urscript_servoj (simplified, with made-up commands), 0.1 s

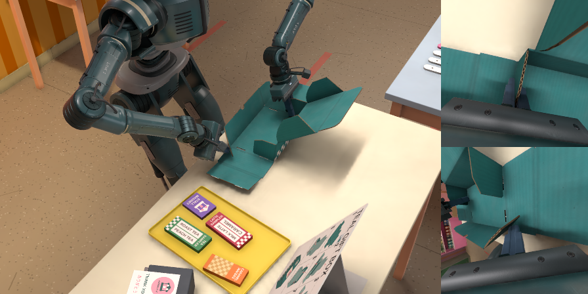R joints 76 72 -118 123 -97 21 -145, 336 -176 35, 19 62 -76, 20 -78 -59, 0. L joints 89 28 -126 114 50 -60 105, 420 113 18, 35 1 -94, 4 -100 1, 3. Torso joints 377. Base. Camera 1030 -1201 1179, -42 61 -68, 84 55 -3
right: servoj([1.3191, 1.2503, -2.0551, 2.1454, -1.6943, 0.3620, -2.5361])
right: rq_move(255)
left: servoj([1.5586, 0.4973, -2.1914, 1.9819, 0.8710, -1.0539, 1.8276])
left: rq_move(249)
set_torso([0.377])
set_base([0.000, 0.000, 0.0000])

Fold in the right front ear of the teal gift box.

right: servoj([1.3610, 1.1591, -2.0319, 2.1568, -1.9176, 0.4363, -2.2285])
left: servoj([1.5431, 0.4930, -2.2028, 1.9608, 0.8757, -1.0363, 1.8095])
left: rq_move(255)
